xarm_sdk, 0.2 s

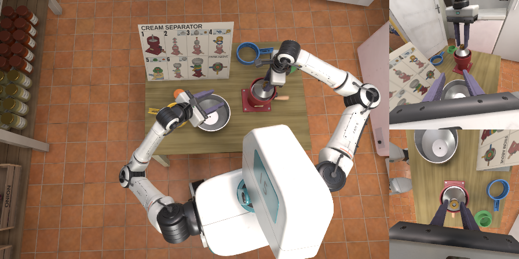R 461 -255 949, 0 0 -100, 93 -36 0, 38. L 445 -20 988, 27 -78 -57, -95 -33 0, 56. Base. Camera 123 156 1979, 22 -6 -97, -28 -96 0
right.set_servo_cartesian([460.8, -255.4, 948.5, -179.9, -0.2, 68.9])
right.set_gripper_position(249)
left.set_servo_cartesian([444.7, -19.9, 987.8, -179.8, -55.2, -71.1])
left.set_gripper_position(371)
base.move(0.0, 0.0, 0.0)

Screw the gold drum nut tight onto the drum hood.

right.set_servo_cartesian([461.0, -255.5, 948.6, -179.9, -0.2, 93.9])
left.set_servo_cartesian([444.7, -19.8, 987.8, -179.9, -55.2, -71.1])
